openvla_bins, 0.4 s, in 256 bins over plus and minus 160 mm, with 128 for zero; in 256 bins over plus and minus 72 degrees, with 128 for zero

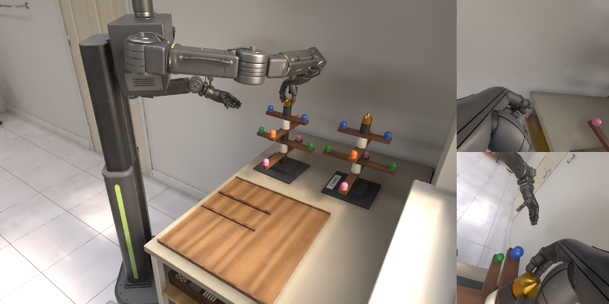R 231 -197 1243, 0 87 49, -47 -43 77, 34, tips 12 16 105, 20 63 105, 5 63 105, -8 33 55, -18 33 50. L 25 -219 1501, 65 72 -25, -59 26 -77, 81, tips 13 10 103, 18 -89 104, 3 -90 105, -11 -90 102, -24 -88 86. Base. Camera 742, -1 -87 -49

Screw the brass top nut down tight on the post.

129 128 128 128 130 128 89 128 131 128 128 125 128 128 125 128 128 128 128 128 128 128 128 128 127 128 128 128 255 128 128 128 128 128 128 128 128 128 128 128 128 128 128 128 128 128 128
